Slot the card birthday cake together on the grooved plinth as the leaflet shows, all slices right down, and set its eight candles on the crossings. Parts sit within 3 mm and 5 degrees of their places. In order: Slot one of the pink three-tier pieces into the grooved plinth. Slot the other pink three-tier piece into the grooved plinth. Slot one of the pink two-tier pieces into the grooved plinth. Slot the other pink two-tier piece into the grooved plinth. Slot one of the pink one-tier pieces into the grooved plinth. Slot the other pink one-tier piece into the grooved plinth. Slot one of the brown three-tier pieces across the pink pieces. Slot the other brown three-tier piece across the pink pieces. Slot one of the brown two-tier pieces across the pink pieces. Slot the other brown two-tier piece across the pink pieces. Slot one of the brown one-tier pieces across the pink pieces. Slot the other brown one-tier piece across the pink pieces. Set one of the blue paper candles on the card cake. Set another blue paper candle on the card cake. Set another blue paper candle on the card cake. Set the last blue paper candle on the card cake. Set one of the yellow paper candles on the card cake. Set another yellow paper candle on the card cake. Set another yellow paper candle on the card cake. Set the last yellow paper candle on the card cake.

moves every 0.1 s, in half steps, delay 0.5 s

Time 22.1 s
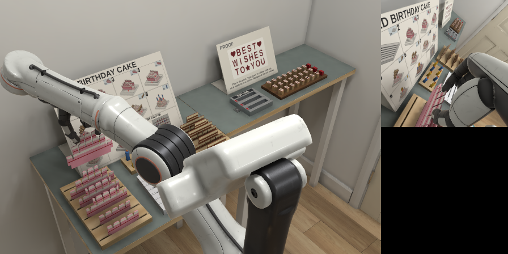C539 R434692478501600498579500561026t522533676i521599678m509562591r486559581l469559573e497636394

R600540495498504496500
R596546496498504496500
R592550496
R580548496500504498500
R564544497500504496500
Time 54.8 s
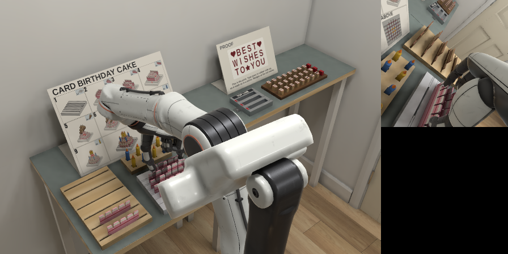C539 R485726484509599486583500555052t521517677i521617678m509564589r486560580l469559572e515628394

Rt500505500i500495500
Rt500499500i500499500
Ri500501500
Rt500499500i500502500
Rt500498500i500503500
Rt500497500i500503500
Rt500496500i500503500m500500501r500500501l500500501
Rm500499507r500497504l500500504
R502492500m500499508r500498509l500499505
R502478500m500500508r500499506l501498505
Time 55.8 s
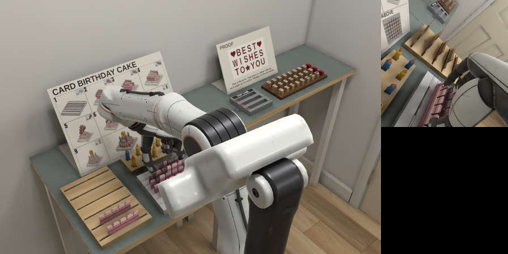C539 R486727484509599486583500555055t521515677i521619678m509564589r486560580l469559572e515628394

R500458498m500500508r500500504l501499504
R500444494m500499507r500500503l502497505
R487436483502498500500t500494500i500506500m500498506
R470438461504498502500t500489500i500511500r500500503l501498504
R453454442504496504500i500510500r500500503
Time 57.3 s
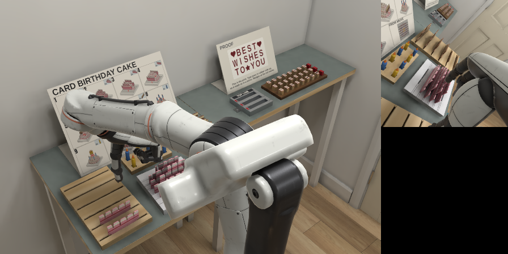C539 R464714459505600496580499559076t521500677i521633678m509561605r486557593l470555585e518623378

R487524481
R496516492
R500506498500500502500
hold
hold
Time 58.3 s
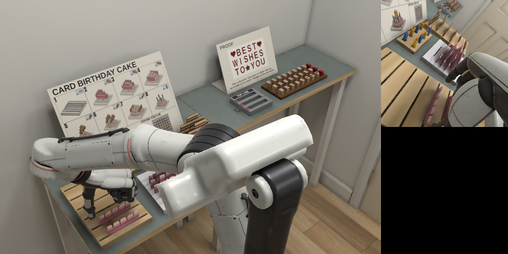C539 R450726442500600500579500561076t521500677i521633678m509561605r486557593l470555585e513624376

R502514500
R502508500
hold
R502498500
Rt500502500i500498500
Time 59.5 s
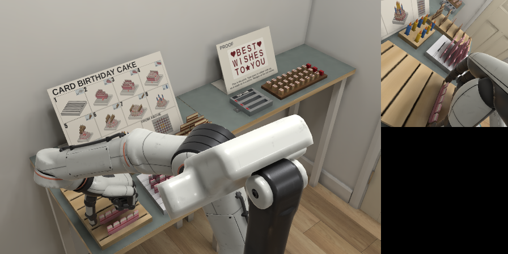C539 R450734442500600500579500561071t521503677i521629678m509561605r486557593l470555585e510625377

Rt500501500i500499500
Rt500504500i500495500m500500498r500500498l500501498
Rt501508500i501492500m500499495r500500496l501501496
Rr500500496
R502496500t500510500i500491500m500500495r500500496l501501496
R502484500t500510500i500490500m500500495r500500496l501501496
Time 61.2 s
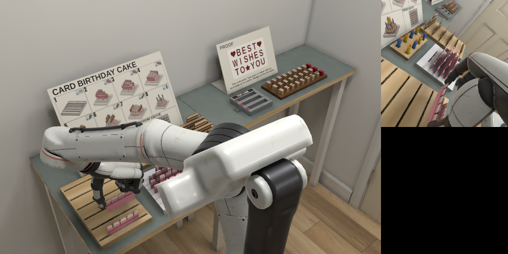C539 R460718447499600500579500561063t521508677i521624678m509562591r486559581l469559574e523621373

R584530540502504498500
R570554533502504496500
R545566522502504496500
R525562511
R510548504
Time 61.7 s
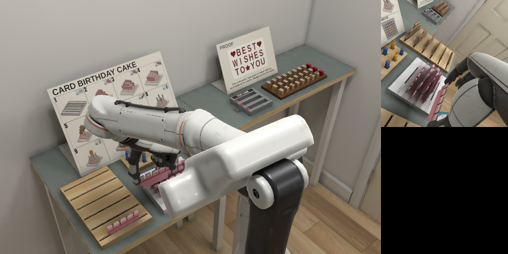C539 R484710459498600499581502558064t521508677i521624678m509564589r486561580l469560572e535620367

R504534500
R502516498
hold
hold
hold
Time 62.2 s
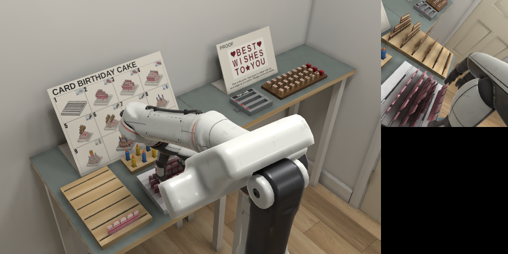C539 R498724465499600499583501556064t521508677i521624678m509564589r486561580l469560572e533620369

R500500500
R500502500
R502504502502500500500
R502508500
R500508500
R500508500
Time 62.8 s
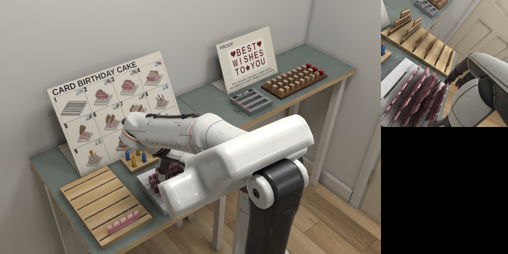C539 R498728465500600500583500556064t521508677i521624678m509564589r486561580l469560572e533620370

R502510500
R502510500
R500508500
R500508500
R502510500
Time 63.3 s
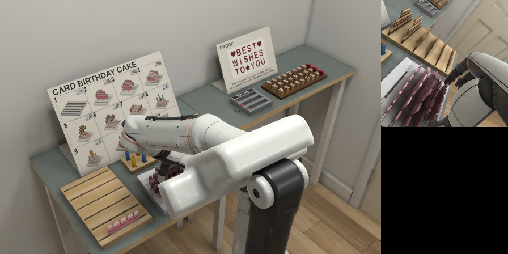C539 R498730466500600500583500556064t521508677i521624678m509564589r486561580l469560572e532620371

R502510500
R502508498
R500506498
hold
hold
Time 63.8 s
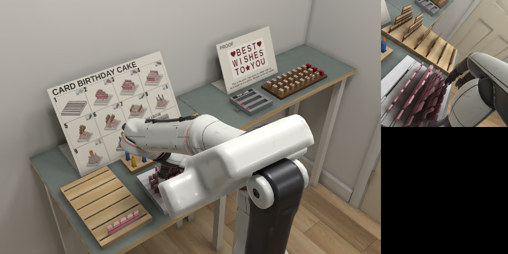C539 R498733466500600500583500556064t521508677i521624678m509564589r486561580l469560572e531620372

Rt499510500
R502500500
hold
hold
hold
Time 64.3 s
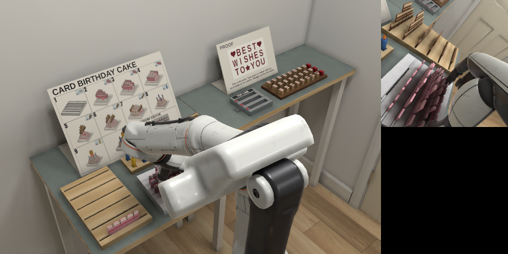C539 R498734465500600500583500556064t521508677i521624678m509564589r486561580l469560572e531620372

Rt500505500i501495500
Rt501500500i500499500
Rt500499500i500501500
Rt500498500i500502500
Rt500498500i500502500
Rt500497500i500503500
Rt500497500i500504500m500499502r500499501l500499501
Ri500503500m500499508r500499502l501497504
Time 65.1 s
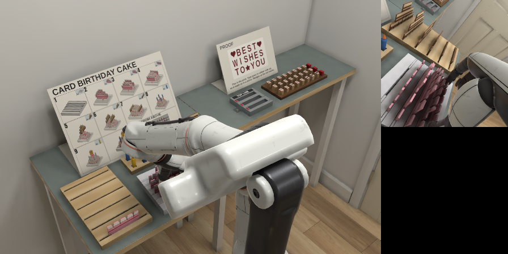C539 R498734466500600500583500556066t521507676i521625678m509564589r486561580l469560572e531621372

Ri500501500m500499508r500497509l502496506
Rm500500509r500500507l501499506
R502490500m500500508r500499504l500499504
R502474500m499499507r500500503l500500502
R500454498m499499505r500500503l500500502
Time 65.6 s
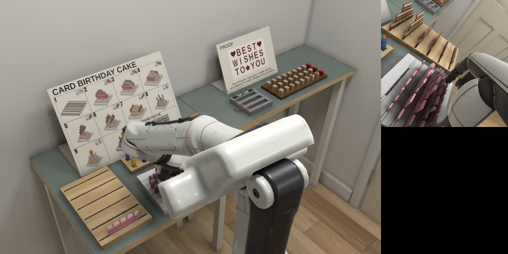C539 R498734466500600500583500556071t521504676i521630678m509563592r486560581l469558574e531621372

R498438496r500500503l501500502
R479432485496498498500t500497500i500503500m500500501r500500503l501500502
R452442464492498494500l501500502
R430462449488496491500r500499502l500500502
R417484442486496491500r500499502
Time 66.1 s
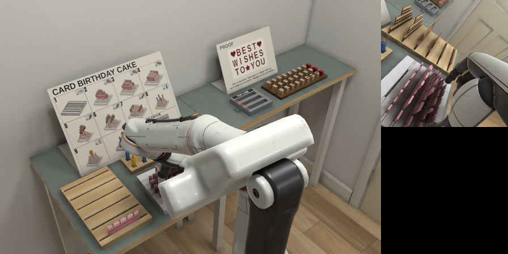C539 R498729465500600501583500556071t521503676i521630678m509562604r486558590l469556581e532620370

R413502438484496491500l500499501
R413512436484496491500
R417520438484496493500
R419526440484496493500
R430530447486496493500
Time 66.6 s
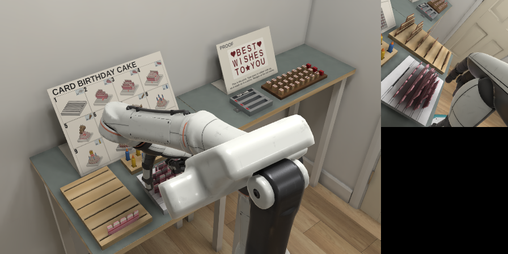C539 R485716455505600494582499558075t521500676i521632678m508561605r486557593l469556584e530620370

R442532457488496495500
R459528470492498498500
R475524481494498500500
R490516490
R498508496
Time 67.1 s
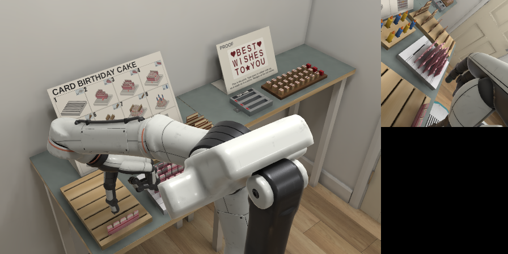C539 R463721439515597483579498561076t521500676i521632678m508562605r486557594l469555584e515624377

hold
hold
hold
R502510500
R502520500
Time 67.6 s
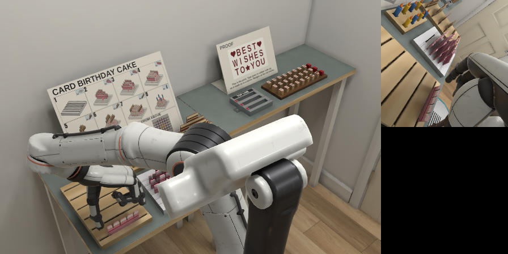C539 R457727434517596479578499562076t521500676i521632678m508562605r486557594l469555584e508626379

R502526502
R502524502
R502520500
R502514498
R502508500
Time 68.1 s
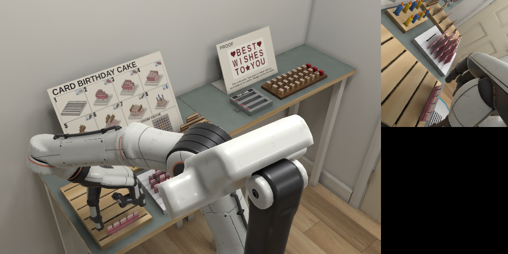C539 R457729434517596478578500562076t521500676i521632678m508562605r486557594l469555584e508626379

hold
R502498500
Rt500503500i500496500
Rt500506500i500494500
Ri500494500
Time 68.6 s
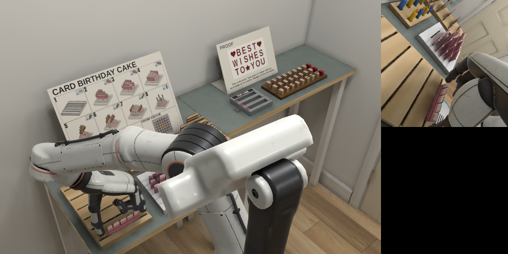C539 R456734434517596479578500562076t521500676i521632678m508562605r486557594l469555584e506627380

Rt500505500i500494500
Rt500505500i500494500
Rt500505500i500494500
Rt500503500i500497500r500500499
Rt501507501i501493501m500500497r500501497l501501497
R502496500t501509501i501491501m500500495r500500496l501501496
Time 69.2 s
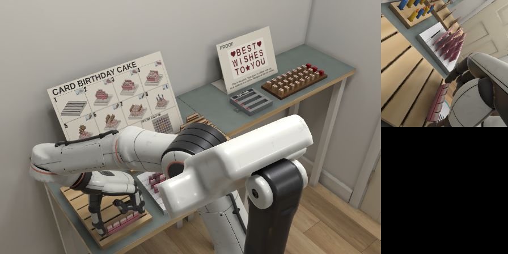C539 R456734434517596479578500562067t521505676i521626678m508562605r486557594l469555584e506627380

R502486500r500500496
R502474500t500510500i500490500m501500495r500500496l501501496
R504464502m501500496r500500496
R506456508500502500500m500500496r500500496l501501497
R513444525m500500496r499501496l500501497
R522436543m500500496r499501496l500501497
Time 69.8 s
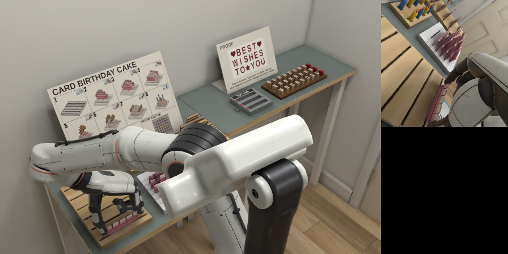C539 R456733434517596479578500562064t521508677i521623678m509562601r486557590l470556581e506627380

R531434561498502500500m500500496r500501496l500501497
R537438572500504500500m500501496r500501497l500501497
R542446578500504500500
R542452582500504498500m500502498r499502498
R542462584
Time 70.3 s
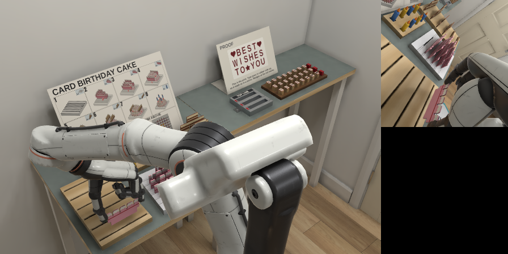C539 R459720439517596479579500561063t521508677i521623678m509562594r486558584l470558576e511625379

R544472586502502498500
R544484588502504500500
R544498590502504500500
R542522584
R539544574502502500500
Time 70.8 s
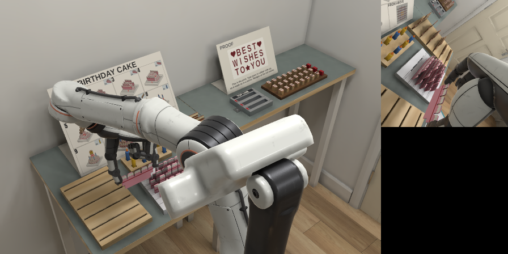C539 R469706460516596477581501559064t521508677i521623678m509564590r486560580l469559573e513626385

R528564555
R520574537
R511572520
R504562506
R500544500504500500500
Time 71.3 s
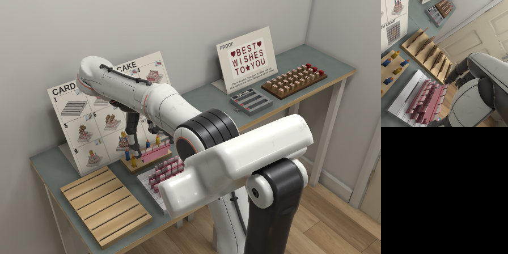C539 R480709483515596475583501556064t521508677i521623678m509564590r486560580l469559573e511631397

R500528498
R500512498
hold
R502498498500500500500
hold
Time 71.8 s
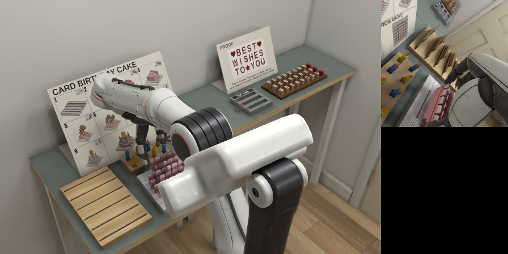C539 R483726489515596476583501556064t521508677i521623678m509564590r486560580l469559573e508634402

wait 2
R502502500
R502504502502498502500
R502506502
R502506500
R502508498
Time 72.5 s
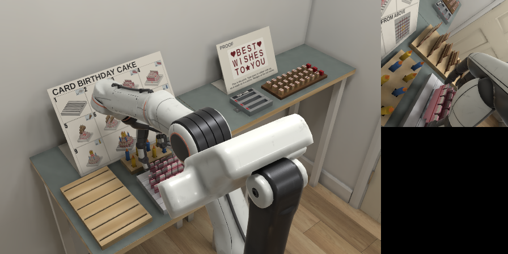C539 R483728489515596477583500556064t521508677i521623678m509564590r486560580l469559573e508634402

R500508498
R500508500
R502510500
R502508498
R502508498
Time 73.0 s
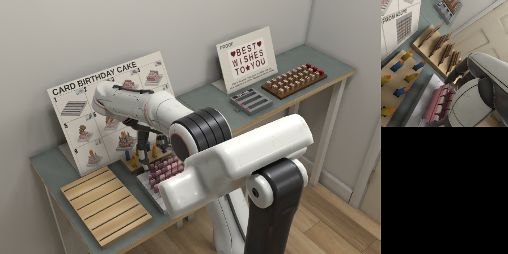C539 R483730489515596477583500556064t521508677i521623678m509564590r486560580l469559573e508634402

R502508500
R502508500
hold
R500502498
hold
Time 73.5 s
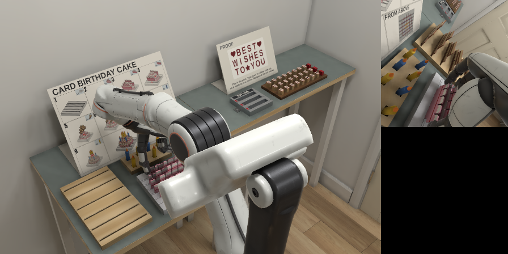C539 R483733489515596477583500556064t521508677i521623678m509564590r486560580l469559573e508635403

hold
hold
Rt500505500i501495500
Rt499500500i500499500
Rt500499500i500501500
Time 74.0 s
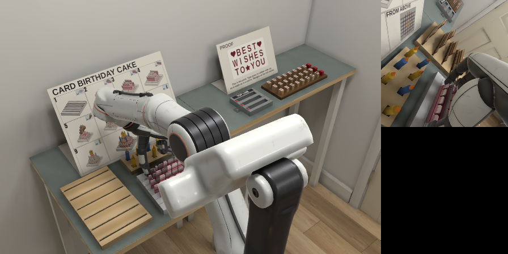C539 R483734489515596478583500556065t521508677i521623678m509564590r486560580l469559573e507635403

Rt500498500i500502500
Rt500498500i500502500
Rt500497500i500503500
Ri500503500m500500502r500499501l500499501
Ri500503500m500499507r500499502l500499502
R502490500m500497510r500498509l501497508
R502478500m500498511r500499507l501499505
R504462502t501500500m500500508l500499503
R506448506r500500503l500500502
R513444521502500502500t500505500i500495500m500500503r500499506l501499506
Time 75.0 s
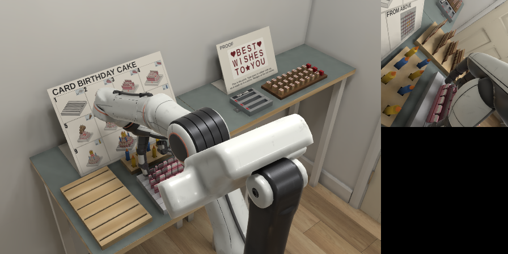C539 R483734489515596478583500556071t521503677i521628678m509563592r486559581l469558574e507635403

R524446547506500504500t500511500i500489500
R535456568508498506500t500511500i500488500r500500503
R540466578510498508500t500511500i500489500
R542476580510498508500t500510500i500489500
R544480582512498507500t500510500i500495500
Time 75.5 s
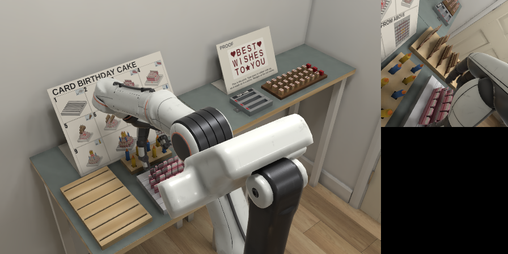C539 R484724492514597479583500556070t521504677i521628678m509562605r486557591l469556581e509634402

R542486582514498507500t500502500i500496500
R542490584514498507500t500502500
R542494582512498507500i501496500m500500499
R539498576512498507500t500506499i501493499m500500497r500500497l500500497
R533502569512498507500t500501500i500499500m500501500r499500500l501500500
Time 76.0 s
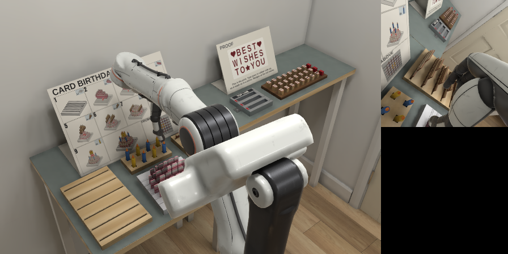C539 R493715513508599486582501558043t521522677i521610678m509561606r486557594l470556585e513636408

R527506555512498505500t500501500i500502500r500500501l500500501
R520510539510498504500m500500502
R511512522
R507510512504500502500
hold
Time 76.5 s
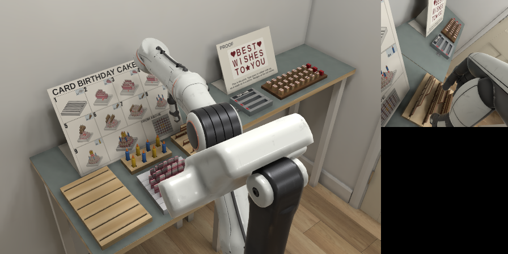C539 R503715535502600495581501559036t521526676i522605678m509562604r486557592l470556583e516641418

hold
hold
hold
R498510498
R498520496
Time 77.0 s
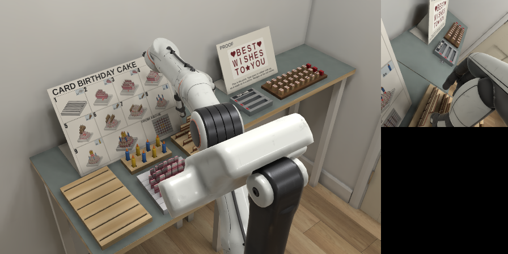C539 R506717541500600499580501560039t521525677i522608678m509562606r486557594l469556585e517643420

R498528496502500500500
R500526498
R500520498
R500514498
hold
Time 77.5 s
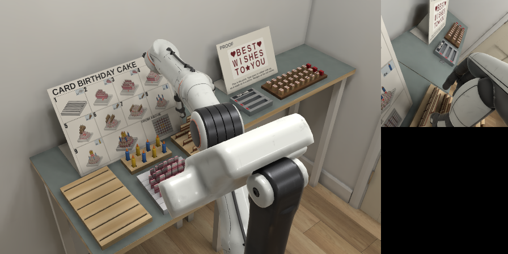C539 R506720541500600500580500560039t521525677i522608678m509562606r486557594l469556585e517643420

hold
R502498500
Rt500506500i500495500
hold
hold
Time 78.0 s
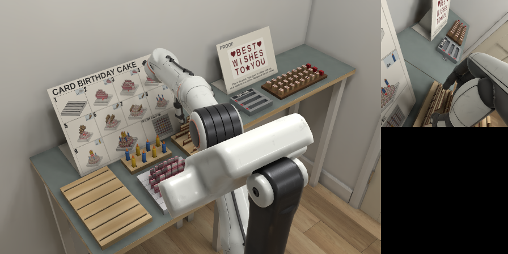C539 R506725541500600501580500560039t521525677i522608678m509562606r486557594l469556585e517643420

Rt500504500i500496500
Rt500504500i500496500
Rt500504500i500496500
Rt500499500i499500500
Rt500503499i500497499m500500499r500500499l501500499
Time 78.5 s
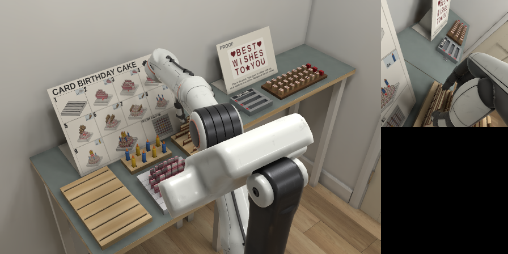C539 R506725541500600501580500560031t521530677i522604678m509562606r486557594l469556585e517643421

Rt501507499i501493499m500500496r500500496l501500496
Rt501509499i501492499m500499495
R500490498i501492499m500500495r500500496l501501496
R500476498t500508498i500491498m500500495r500500496l501501496
R500462496500498500500t500508498m500500495r500500496
R502452494m500500496r500501496l500501497
R499438486500492500500t501509499i501492499m500500496r500501496l500501497
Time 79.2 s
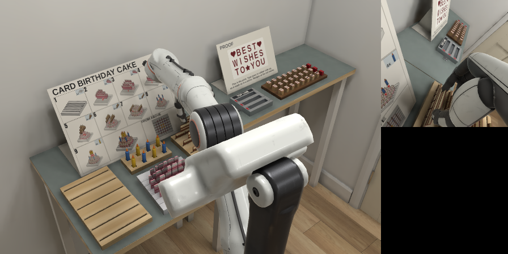C539 R506725541500600501580500560026t521534676i522600678m509562603r486557592l470556582e517643421

R495424472500482500500m500500496r500501496l500501497
R492420458500472500500m500500496r500501496l500501497
R492434448500466500500
R489452444500464500500i501491498m500502498r499502498l500501498
R489462444500464500500
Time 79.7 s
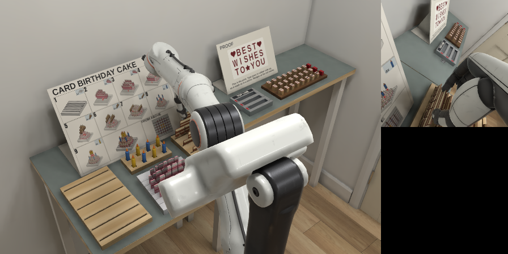C539 R506717541500600501579500561026t521534676i521599678m509561595r486557586l470557577e518641418

R489468444498462500500
R491474444498464502500t500509498m500501499r500502498
R491478444500464502500
R491480444500462502500
R491484444500462502500
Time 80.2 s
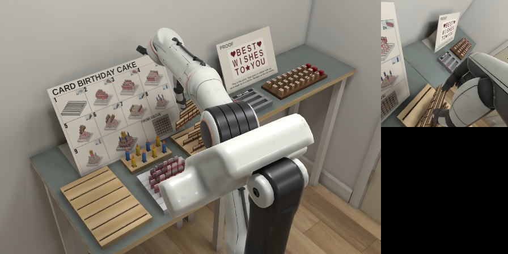C539 R503700528500600501558499581026t521534677i521600678m509563590r486559581l469559573e525628399

R491488444498464502500
R489490444498464502500
R489492444500462500500
R489494444500464500500
R489496444498462502500
